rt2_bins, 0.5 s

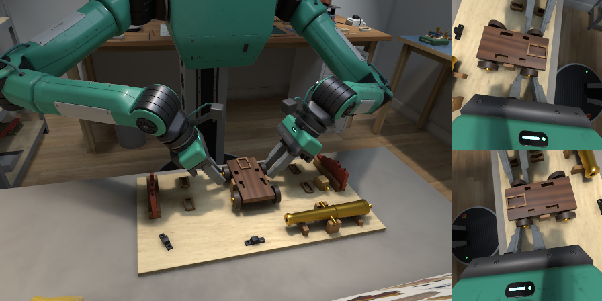R 554 -136 35, 3 57 -82, 100 -6 0, 22. L 561 -10 34, -3 -57 -82, -100 5 0, 22. Base. Camera 1054 -293 462, -78 27 -57, 30 95 5

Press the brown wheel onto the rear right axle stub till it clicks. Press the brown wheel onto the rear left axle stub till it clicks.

0 127 124 128 128 128 128 205 129 132 128 128 128 128 205 128 128 128
